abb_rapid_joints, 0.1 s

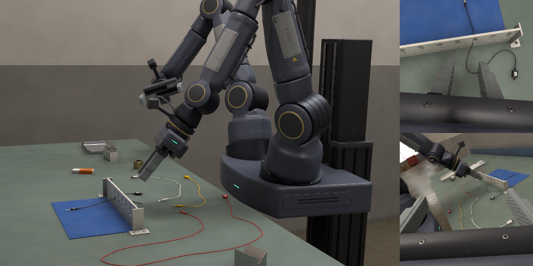R joints 50 15 7 119 52 92 53, 335 -227 226, 23 97 -7, 92 -24 -32, 110. L joints 126 -30 124 133 140 10 39, 450 177 85, 60 -6 -80, -10 -99 0, 33. Torso joints 511. Camera 645 1383 397, -26 -95 -17, -97 26 2
T_ROB_R: MoveAbsJ [50.1,14.6,6.7,119.3,52.1,91.7,53.2], vmax, fine, tool0;
T_ROB_R: g_MoveTo 110.0;
T_ROB_L: MoveAbsJ [126.3,-30.1,123.8,133.0,139.9,10.1,38.9], vmax, fine, tool0;
T_ROB_L: g_MoveTo 32.6;
Set_torso [511.3];

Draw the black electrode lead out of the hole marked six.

T_ROB_R: MoveAbsJ [50.2,14.6,6.7,119.3,52.1,91.8,53.2], vmax, fine, tool0;
T_ROB_L: MoveAbsJ [128.0,-33.3,125.1,132.1,139.3,12.1,41.0], vmax, fine, tool0;
